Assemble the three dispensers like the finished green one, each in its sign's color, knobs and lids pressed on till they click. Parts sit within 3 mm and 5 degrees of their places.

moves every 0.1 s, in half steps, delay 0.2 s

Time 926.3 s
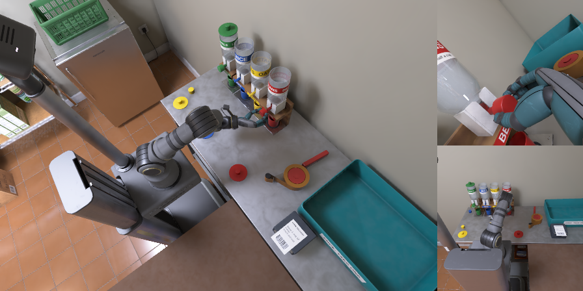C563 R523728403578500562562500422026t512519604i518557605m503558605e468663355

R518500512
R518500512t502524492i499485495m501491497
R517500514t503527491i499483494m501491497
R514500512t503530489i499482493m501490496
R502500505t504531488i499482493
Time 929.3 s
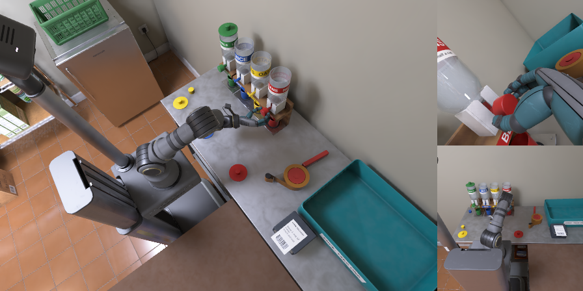C563 R524728404578500562562500422038t512513604i518564605m503565605e468664355

R480500482499502502500
R461504463498504508500
R455510441492510523500
R458520422486516538500
R463524414481520547500
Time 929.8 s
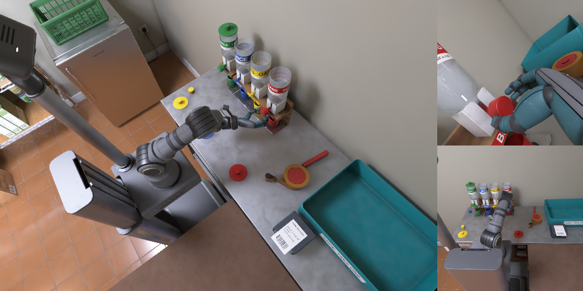C563 R521728401579502561561501421040t513513604i518565605m503566605e468663354

R466526413480522548500e458444452
R465528414479522550500e453446456
R463528418479522550500e450450463
R460528419479522550500e447454471
R458530422481522551500
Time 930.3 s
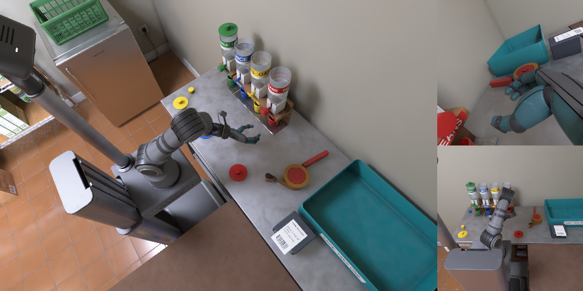C563 R512735382581537547547508412039t513513604i518565605m503565605e459650344

R455532425481522551500
R452532430481522551500
R446532432478522552500
R444532435478522552500
R443534434481522551500e501502482
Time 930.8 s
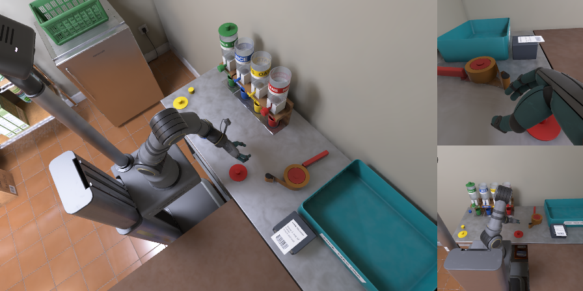C563 R501743363565572525528508404039t513513604i518565605m503565605e448641339

R447534439482520549500
R464524457486514533500
hold
R496502495498502504500
hold
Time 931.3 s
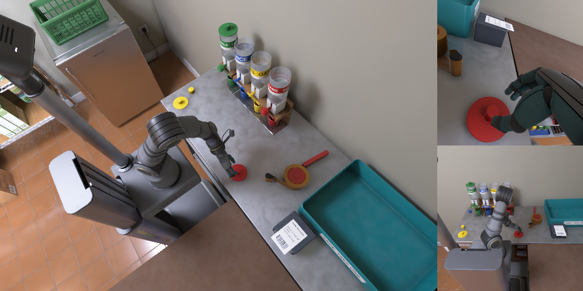C563 R488751348535593505511501401039t513513604i518565605m503565605e448641335

hold
R512526502
R523550504
R528562504
R523556504
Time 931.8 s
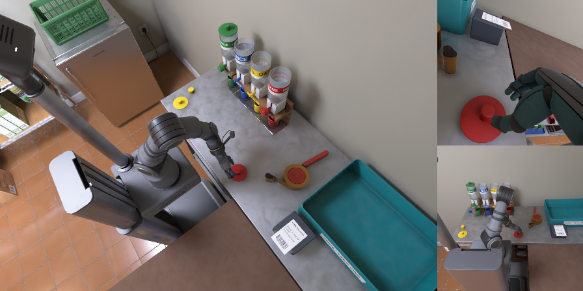C563 R487752348534594504510500400039t513513604i518565605m503565605e449642335

R512536502
hold
hold
R501500498500500500500t500502500i500498500m500498500
Rt500505500i500495500m500495500
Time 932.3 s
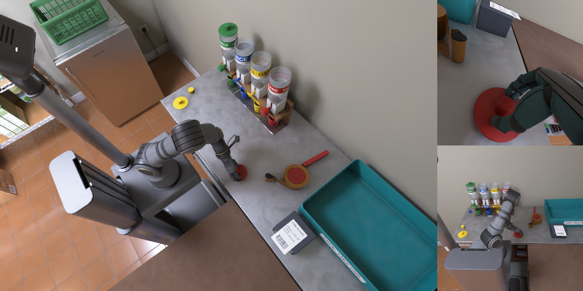C563 R492763348534594503510500400039t513513604i518565605m503565605e461652335

hold
R502500501t500504500i500496500m500495500
Rt500503500i500496500m500495500
Rt500503500i500496500
Rt500503500i500496500m500496500
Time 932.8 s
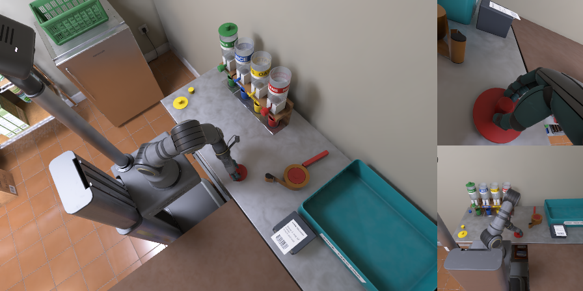C563 R492763348534594503510500400030t513518604i518560605m503561605e461652335

Rt500503500i500496500m500496500
Rt500504500i500496500m500496500
Rt499499500i500496500m500496500
Ri500496500m500496500
Ri500501500m500495500
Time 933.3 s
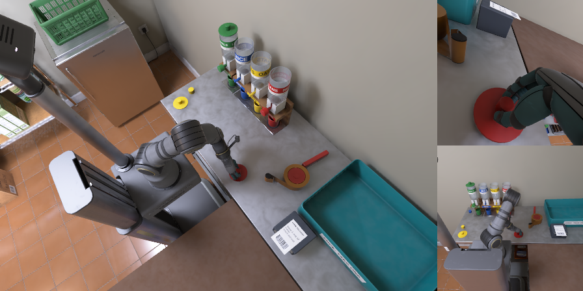C563 R492763348534594503510500400021t513521604i518555605m503555605e461652335

Rm500495500
Rt500505499i500497499m500499499
Rt501516496i499489497m500497498
Rt502526492i499484495m500494497
R502494501t502520494i499488496
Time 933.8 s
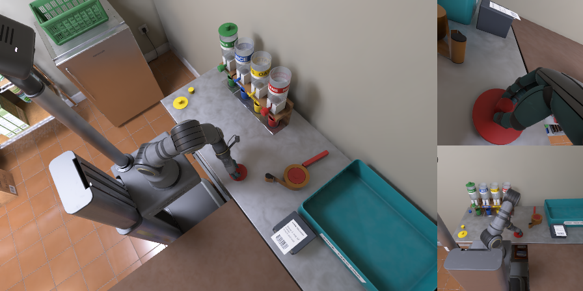C563 R492763348534594503510500400019t513520604i518552605m503551605e461652335

R505466507500496500500
R511434513500490500500m501493497e446454495
R521408528500482500500t502519494i499487495e421440498
R531398540500472500500e411440504
R537394550500466500500t502522492i499485494m501492496
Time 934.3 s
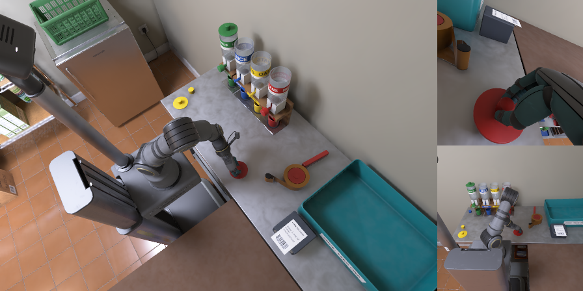C563 R493755350534594505513500401016t513522604i518551605m503551605e457648335

R540394552500466500500t502525491i500484493m500491496
R540394552500466500500i500483493
R540394552500464500500
R540394552500464500500m501491496
R540394552500464500500
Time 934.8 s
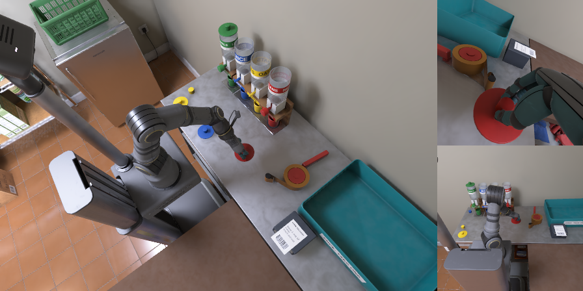C563 R501731361531594513538500408016t513522604i519550605m503551605e435635338

R542394553500464500500
R542394553500464500500
R542394553500464500500
R540396552500466500500
R540396552500466500500
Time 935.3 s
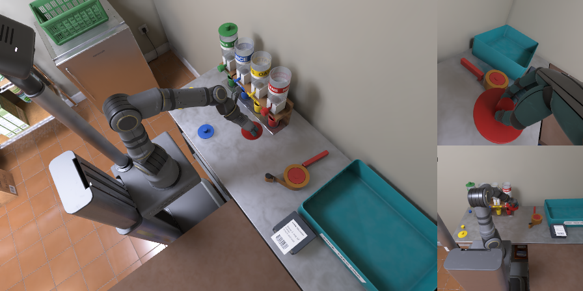C563 R510706374526594522563501422016t512522604i519550605m503551605e418632346

R540396552500466500500
R543396551500464500500
R543396551500464500500
R546400557501462498500
R548408565501462498500e592520471
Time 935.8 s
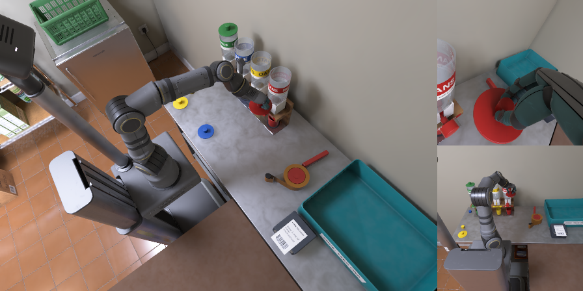C563 R519682386519594528582501442016t512522604i519550605m503551605e420632345

R559430576501460498500e615534479
R567456582501458498500
R571494591501460498500
R567522589500466500500
R546526562500478500500
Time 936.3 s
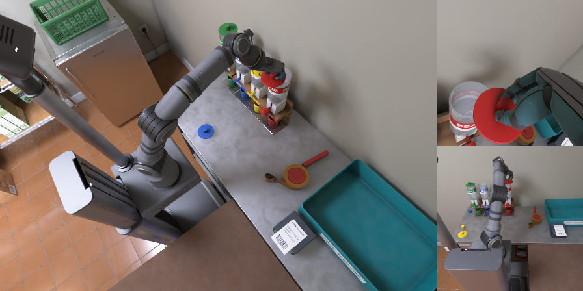C563 R531665403510594533596500471016t512522604i519550605m503551605e442638340

R523516529
Rt503526490
R500500500
hold
hold
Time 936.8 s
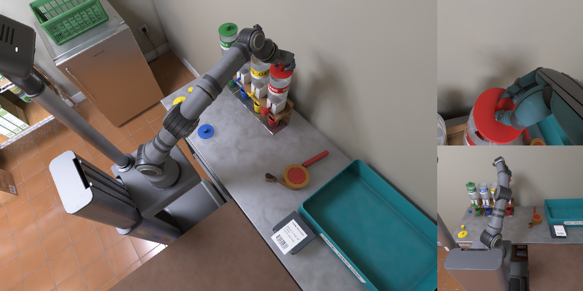C563 R538669413505594533599500483016t513522604i519550605m503551605e456647347

hold
R501512503
R502524505498500499500
R502526505
R501520503
R500516500
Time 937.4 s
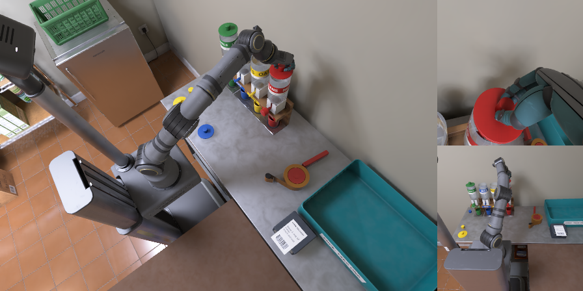C563 R538671414506594533599500483016t513522604i519550605m503551605e456647346

R499516497
R501520498
R500524500
R500526500
R500532500
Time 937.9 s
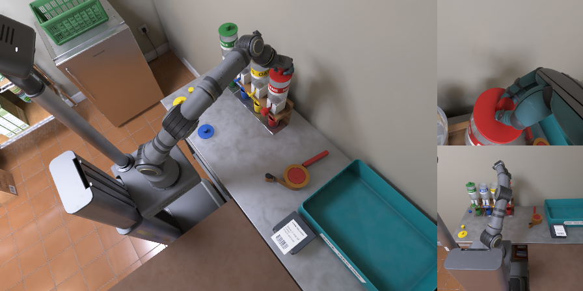C563 R538676414506594533599500483016t513522604i519550605m503551605e455647345

R502536501
R502538501
R504502502499500502500
R505500503499500502500
hold
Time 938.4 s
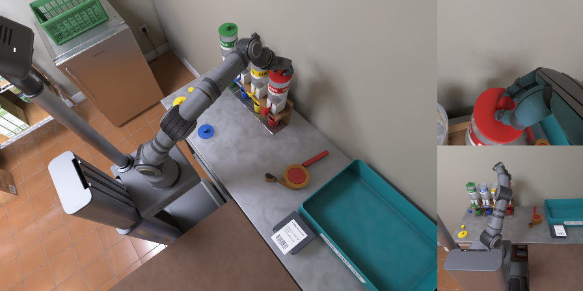C563 R538677414508594534599498483015t513523604i519550605m504551603e455646344

hold
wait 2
Rt502519494i498488496m500493498
Rt500507499i499496499m500498500
Rt500499500i501500500m500501500
Rt500499500i501501500
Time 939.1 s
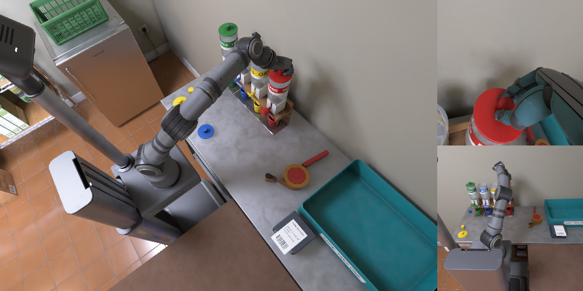C563 R538676414507594533599498484016t513522604i518551605m503551605e455646345

Rt500499500i500502500m500502500
Rt500498500i500502500m500503500
Rt500495500i500507500m500508501
Rt500493500i500509500m500512501
Rt500496500i499508500m500514501
Rt500499500m500512501
R501500498i499503500m500510501
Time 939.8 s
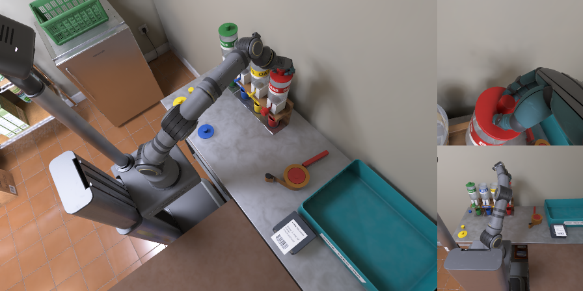C563 R538677414507594533599498483031t513515604i519560605m503558604e455646345

R496490498t500494500i500507500m501514501
R492476498500498500500t500492500i500507500m501513500
R489466496t500494500m500505500
R483464498498498499500t500498500m499496500
R470470509497496501500m499493500
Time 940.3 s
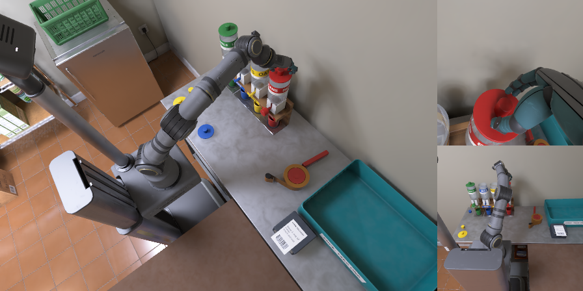C563 R537674414507594533599498484050t513510604i518568605m504576605e454646345

R455474523496492500500m500495500
R439478532496490500500
R428478540496488500500
R417484548494486499500
R409494553492482498500
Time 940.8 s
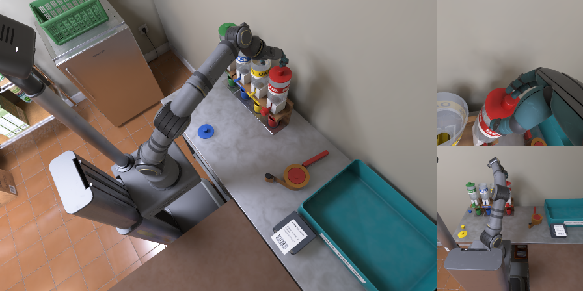C563 R528668418506595531599498489048t513509604i518569605m504570605e450643345

R403516556492482498500
R403536556491480500500
R407558554491480500500
R413572550491480500500
R418582546491482500500
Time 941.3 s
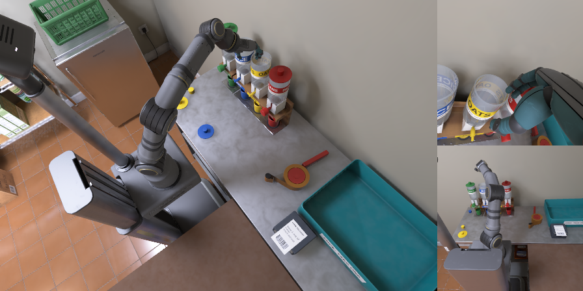C563 R506671430503597526600496503048t513509604i518569605m504570605e442638346

R421586543493482501500
R423588544493482501500
R424590543494482499500
R426590544492482498500
R423590544492482498500
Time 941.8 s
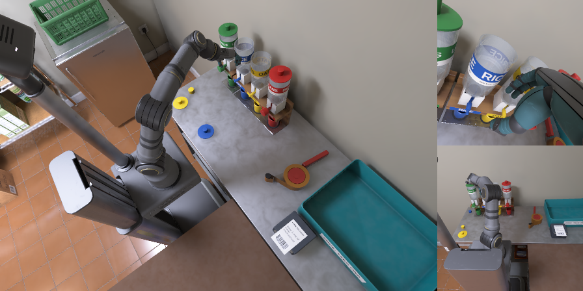C563 R487690441501598519598496518048t513509604i518569605m504570605e438637349

R423590544493484501500
R423588544493484501500
R423588544493482501500
R423590544492482498500
R424590543492482498500
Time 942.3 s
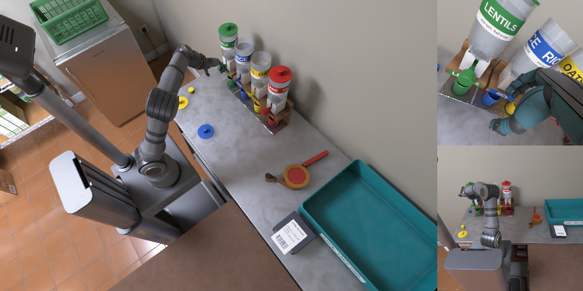C563 R469711451500599513595496532048t513509604i518569605m504570605e442641358

R424588543494482499500
R424588543493482501500
R423588544493482501500
R423588544492482498500
R423588544492482498500
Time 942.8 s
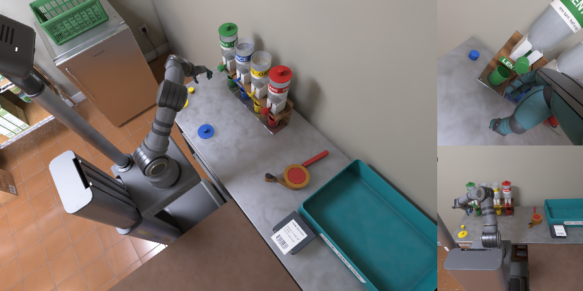C563 R451732461499600507589498545048t513509604i518569605m504570605e445650373

R424588543494484499500
R428584540494484499500
R452556526
R478526511498494499500
hold
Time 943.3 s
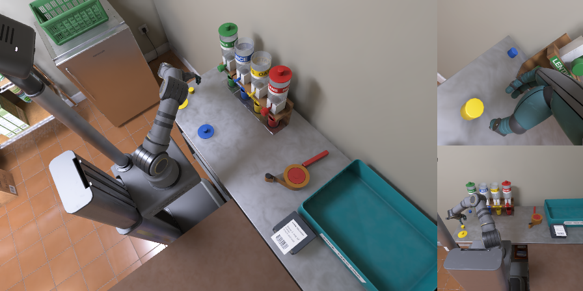C563 R433752471500600500582500557048t513509604i518569605m504570605e441665390

hold
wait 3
R503496499
hold
hold
R501498498
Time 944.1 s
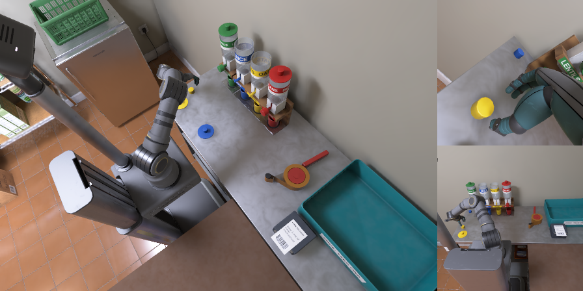C563 R432754472500600500582500558048t513509604i518569605m504570605e440668392

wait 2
R495524504502500501500
R491548509
R489562512501498503500
R489554512t500503500i500497500m500497500
R494534506t500505500i500495500m500495500
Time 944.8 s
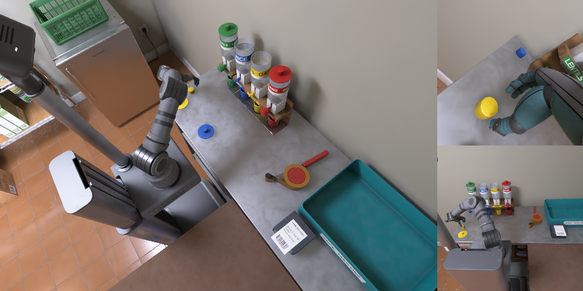C563 R431758473500600500582500558048t513509604i518569605m504570605e439670394

Rt500505500
Rt500505500i500495500m500495500
R503500499t500504500i500495500m500495500
Rt500504500i500495500m500495500
Rt500504500i500494500m500495500
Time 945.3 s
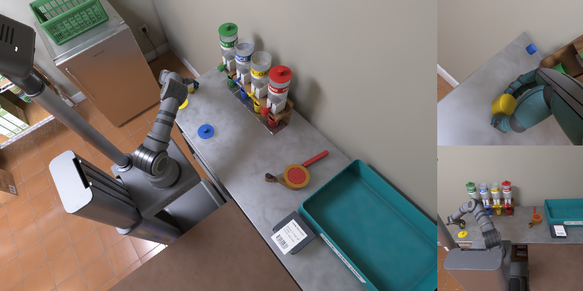C563 R429765474499600500581501558038t513514604i518564605m504565605e438675397

Rt500504500i500494500m500495500
Rt500499500i500499500m500495500
Rt500505499i499496499m500499500
Rt501518496i499488497m500496499
Rt502529491i499482494m500493497
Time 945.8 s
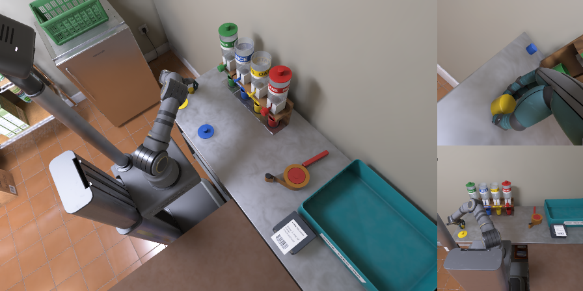C563 R429765474499600500581500558030t513516605i518559606m504558605e438675397

R502494496503502499500t503528491i499482494m500492497
R510472490507506499500t503529490i499480493m500491496
R524450481514512499500m500491497
R542446466527522497500t503529489
R556458453539530496500t503530489i500480493m501491497e520444459
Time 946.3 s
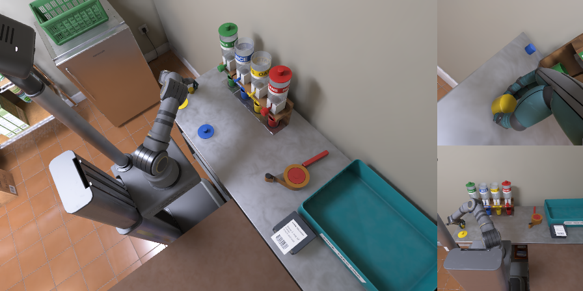C563 R430764474500600502582499557026t513519604i517557605m503557605e438674396

R564468446545534497500t503531489i500479493e520452459
R568472444546536496500t503532488i500478492m501490497e519460462
R568472444546536496500
R568472444548536497500
R567472445548536497500
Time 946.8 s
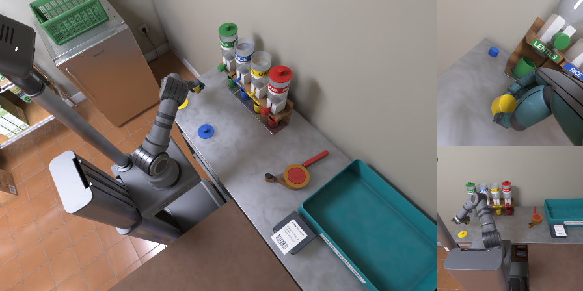C563 R442754465506595530592483535025t512519604i518557605m503557605e442662387

R567472445548536497500
R566472447548538497500
R567472445548538497500
R566474447546538496500t506532487i498480492m500490496
R566474447547536494500
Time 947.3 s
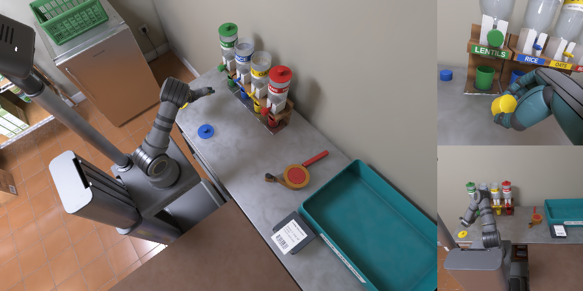C563 R458747453521578559597474500025t511519604i519556605m504557605e445657381

R566476447547536494500e525514491
R566474447548536497500
R566474450548536497500
R566474450548538497500
R565476452547538494500
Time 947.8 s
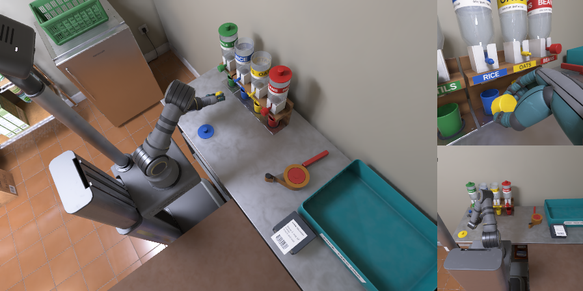C563 R473740442543551574590478463025t513519604i518557605m503557605e450659379

R565474452547536494500
R565474452546536496500
R565474452548536497500
R565474452548536497500
R561476456544534495500t502532488i499479492
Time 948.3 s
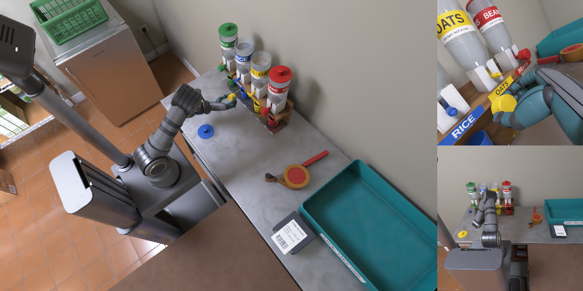C563 R489734430566521572574495433025t514519604i518557605m503557605e455661376

R542484469530524496500
R522492485514512499500
hold
hold
hold
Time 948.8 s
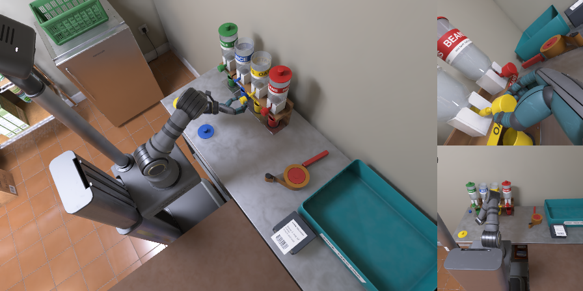C563 R501729422581500559558515420025t513519604i517557605m503557605e459663373

R500500500
hold
hold
R500502500
hold
R500500500
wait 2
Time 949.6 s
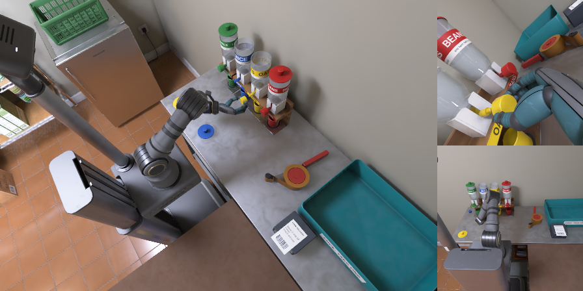C563 R501729422581500558558515420025t512519604i517557605m503557605e459663373

R513496505501492498500
R525494512501484498500
R529494514501486498500
R525496514
R520498513
R520500513
